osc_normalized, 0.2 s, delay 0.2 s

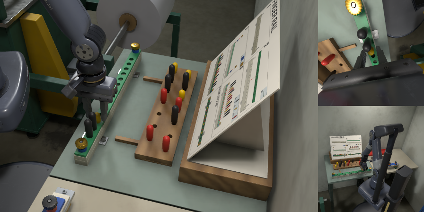R 367 -88 69, 1 -1 -100, -92 40 -1, 32. Base. Camera 389 -804 745, 15 72 -67, 99 -16 4

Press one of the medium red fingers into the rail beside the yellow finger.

[0.140, -0.089, 0.132, 0.000, 0.000, 0.000, 0.41, 0.000, 0.000, 0.000]
